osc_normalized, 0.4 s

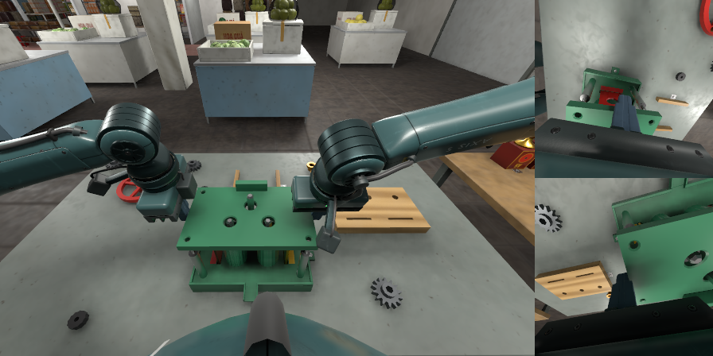R 382 -99 976, 34 -2 -94, 0 100 -2, 0. L 384 170 971, 17 -1 -99, 98 4 17, 0. Base. Head 0 41. Camera 114 0 1307, 75 0 -66, 0 -100 0

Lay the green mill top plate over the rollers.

[-0.003, -0.002, -0.064, 0.002, -0.007, -0.002, 1.00, 0.002, 0.002, -0.064, -0.004, -0.001, -0.002, 1.00, 0.000, 0.000, 0.000, 0.000, 0.000]
